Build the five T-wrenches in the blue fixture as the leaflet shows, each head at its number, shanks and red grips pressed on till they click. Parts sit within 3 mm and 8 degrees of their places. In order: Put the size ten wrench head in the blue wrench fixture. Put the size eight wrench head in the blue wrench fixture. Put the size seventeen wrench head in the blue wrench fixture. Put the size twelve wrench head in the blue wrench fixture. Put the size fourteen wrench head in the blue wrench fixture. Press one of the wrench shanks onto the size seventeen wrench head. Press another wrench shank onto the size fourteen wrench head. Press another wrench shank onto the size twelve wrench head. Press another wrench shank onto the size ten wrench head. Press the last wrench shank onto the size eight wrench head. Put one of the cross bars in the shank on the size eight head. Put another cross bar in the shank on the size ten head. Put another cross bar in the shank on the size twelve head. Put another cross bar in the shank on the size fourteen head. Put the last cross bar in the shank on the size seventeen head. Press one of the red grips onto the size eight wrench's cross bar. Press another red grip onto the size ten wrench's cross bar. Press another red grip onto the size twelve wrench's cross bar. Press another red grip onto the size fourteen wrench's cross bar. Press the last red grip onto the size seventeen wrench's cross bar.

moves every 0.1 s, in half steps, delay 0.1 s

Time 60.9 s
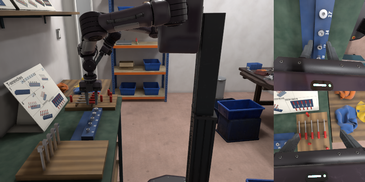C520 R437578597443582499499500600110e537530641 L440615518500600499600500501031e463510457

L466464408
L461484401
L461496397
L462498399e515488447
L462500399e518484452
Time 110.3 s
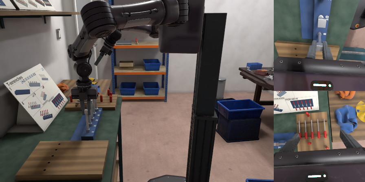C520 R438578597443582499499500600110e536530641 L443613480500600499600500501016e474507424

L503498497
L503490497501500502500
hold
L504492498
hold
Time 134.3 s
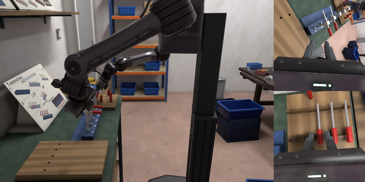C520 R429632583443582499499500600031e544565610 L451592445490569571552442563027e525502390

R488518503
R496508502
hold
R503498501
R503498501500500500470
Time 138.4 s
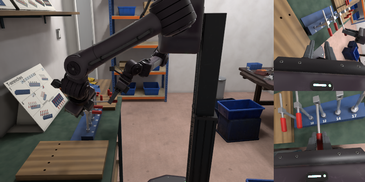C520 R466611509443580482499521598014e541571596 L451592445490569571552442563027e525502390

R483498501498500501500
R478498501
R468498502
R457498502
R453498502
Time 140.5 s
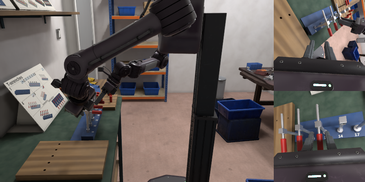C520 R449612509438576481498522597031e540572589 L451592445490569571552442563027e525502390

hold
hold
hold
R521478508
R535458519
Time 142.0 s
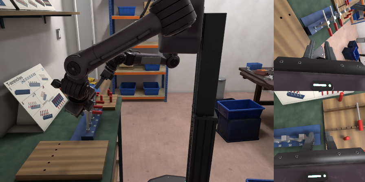C520 R441607559441580492499509600031e558573594 L451592445490569571552442563027e525502390

R476534601508500498500
R476538601508500498500
R477538599508502498500
R477540594506502499500
R482548576506500499500
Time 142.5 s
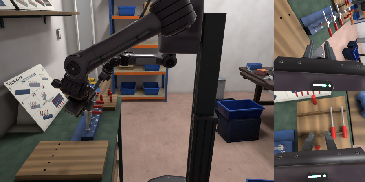C520 R433618586442582497499503600031e554572597 L451592445490569571552442563027e525502390

R489552553
R497542528502500499500
R502528510
R503514503
hold
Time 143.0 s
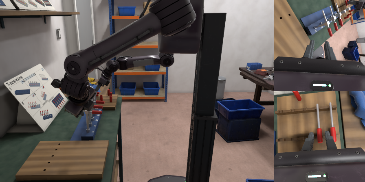C520 R431628594443582499499501600031e552571599 L451592445490569571552442563027e525502390

hold
hold
R489516501
R478532501
R478528501501500502500
R487520500
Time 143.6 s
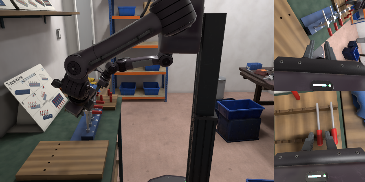C520 R428633594443582499499500600031e547571599 L451592445490569571552442563027e525502390

R496508500
hold
hold
R503500501500500500470
R501500502
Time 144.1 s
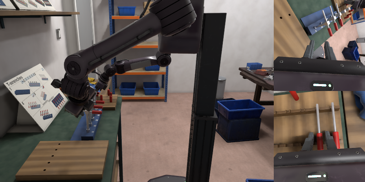C520 R427635594442582499499500600031e546571598 L451592445490569571552442563027e525502390

hold
hold
hold
hold
hold
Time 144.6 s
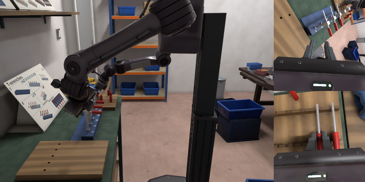C520 R427635594443582499499500600014e546571598 L451592445490569571552442563027e525502390

hold
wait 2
R509470500
R518442496
R541438475
R560444448497500499500
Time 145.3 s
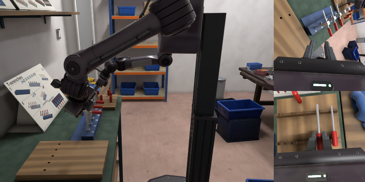C520 R431625591443582499499500600015e552571598 L450592445490569571552442563027e525502390

R570458433496500500500
R573470425
R576478421496500502500e558492511
R576478421496500500500e550486519
R575476424e541484523
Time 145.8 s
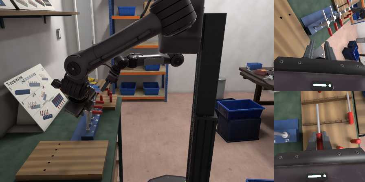C520 R451616570442582497499503600015e569570600 L451592445490569571552442563027e525502390

R572476423498500501500e528480533
R572478418496500502500e509480544
R570478417496500500500e482482548
R558484412496500500500
R546490404496500500500
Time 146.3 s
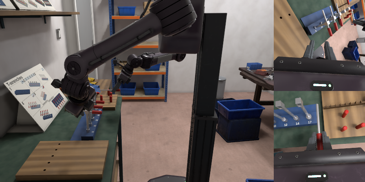C520 R470610547442581494499507600014e567565611 L451592445490569571552442563027e524502390

R528500399495500498500
R511506400493500499500
R490504425
R475500456
R476500482497500499500
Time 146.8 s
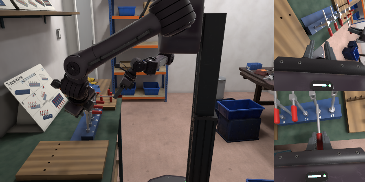C520 R470611525443581491499510599014e550571600 L450592445490569571552442563027e524502390

R484498499
R495498503
hold
hold
hold
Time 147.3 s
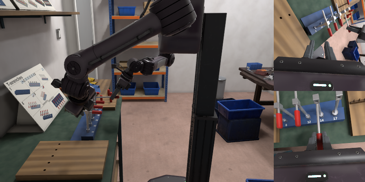C520 R468611524443581490499511599014e551571598 L451592445490569571552442563027e524502390

R496498500
R490498502
R488498503
R489498501
R485498500
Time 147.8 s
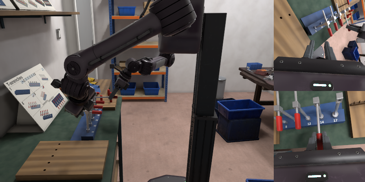C520 R465611524443582491499511599015e551572597 L451592445490569571552442563027e524502390

R478498501
R466498502
R457498502
R453498502
R454498501
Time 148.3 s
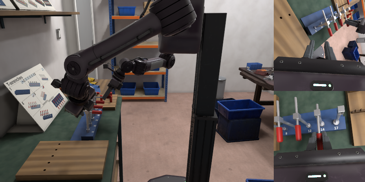C520 R454611524443582491499511599014e550574590 L451592445490569571552442563027e524502390

R470498501
R487498501
R497496503
hold
hold
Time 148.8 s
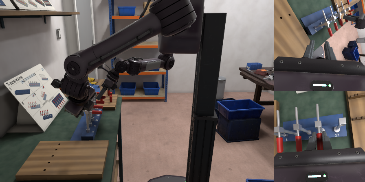C520 R449611524443582490499511599015e549574587 L451592445490569571552442563027e525502390

hold
R500500500499500507500
R501502502500500513516
R503500503
hold
hold
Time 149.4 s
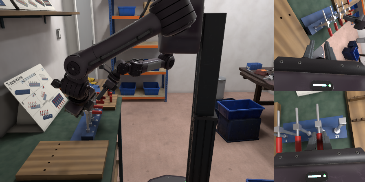C520 R449612524438578490499511599015e549574589 L451592445490569571552442563027e525502390

hold
hold
hold
hold
R520478504501498502500
R533460514
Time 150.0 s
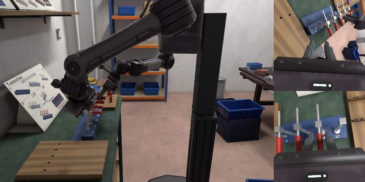C520 R450610524438578490498511599031e549573590 L450592445490569571552442563027e524502390

R517460543502500499500
R491470572504500498500
R472482588505500497500
R462494595505500497500
R461504597505500497500
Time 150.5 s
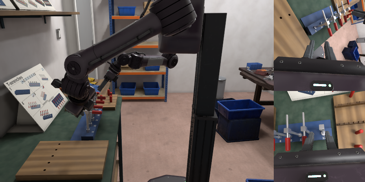C520 R447603543439579493498507600031e557573592 L451592445490569571552442563027e524502390

R468514598505502497500
R473520600504502498500
R477524603504500498500
R481528601504500498500
R482532599504502498500
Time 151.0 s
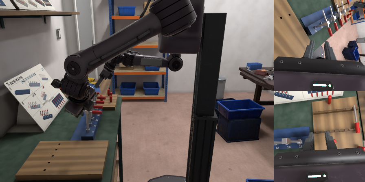C520 R439609571441581496498503600031e561575580 L451592445490569571552442563027e524502390

R482532599
R481530601502500499500
R482530599504500498500
R484534593504502498500
R486542575
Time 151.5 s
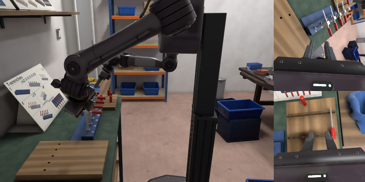C520 R433619597443582499499501600031e552575580 L450592445490569571552442563027e525502390

R491548553
R499540527
R502526510502500499500
R503512503
hold
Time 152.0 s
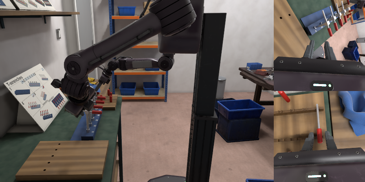C520 R431628604443582500499500600031e549575584 L451592445490569571552442563027e525502390

hold
hold
R489516501
R478532501499500503500
R478530501
R487520501
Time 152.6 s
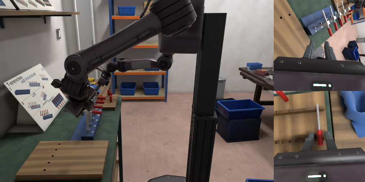C520 R428633604442582499499500600031e546574585 L451592445490569571552442563027e525502390

R496508502
hold
hold
R503498501500500500470
hold
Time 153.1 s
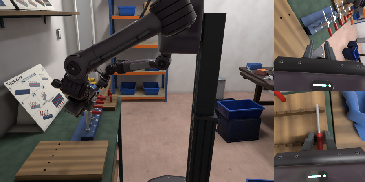C520 R427635604442582499499500600031e545574585 L451592445490569571552442563027e525502390

R501500502
hold
hold
hold
hold
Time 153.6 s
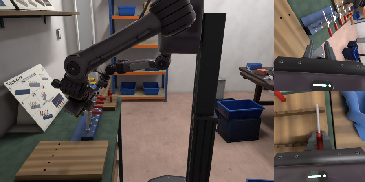C520 R426635604442582499499500600015e545574585 L450592445490569571552442563027e525502390

hold
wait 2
R507474501
R514448496
R531440477
R547444454500498500500
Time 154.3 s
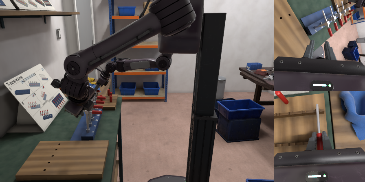C520 R428628603442582500499500600014e549575583 L450592445490569571552442563027e525502390

R556458435
R561472426
R562480423
R562482423
R562482423
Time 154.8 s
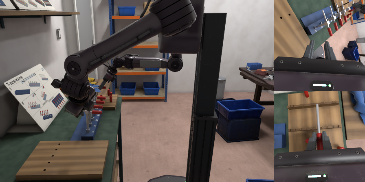C520 R445618584442582499499500600014e568574579 L451592445490569571552442563027e524502390

R562480423
R562480423
R561480421
R561480421
R559480422
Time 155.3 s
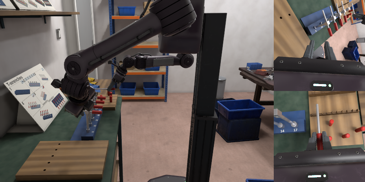C520 R461613562442582499499500600014e579569592 L451592445490569571552442563027e524502390

R549484420
R537492422e438514513
R511500438
R487504453
R481504473
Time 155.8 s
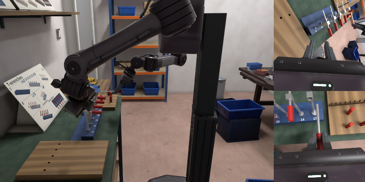C520 R470611542442582499499500600014e566572595 L450592445490569571552442563027e524502390

R488502492
hold
R501498502
hold
hold
